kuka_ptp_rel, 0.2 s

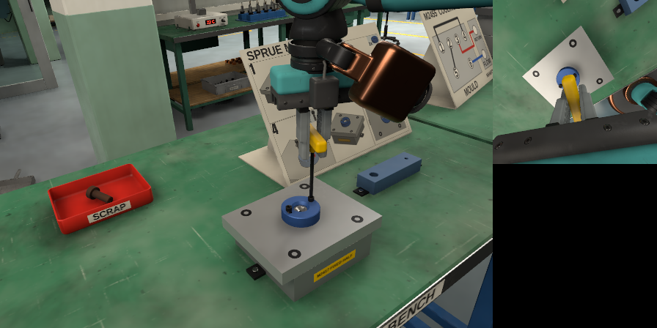R joints -5 2 90 0 87 -132, 681 52 179, 0 1 -100, -68 -73 -1, 15. Camera 457 479 422, 56 -68 -48, -79 -60 -7

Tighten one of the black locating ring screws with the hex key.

PTP_REL {A1 -0.08, A2 0.12, A3 0.22, A4 -0.07, A5 0.01, A6 -0.42}
GRIP(0.0)
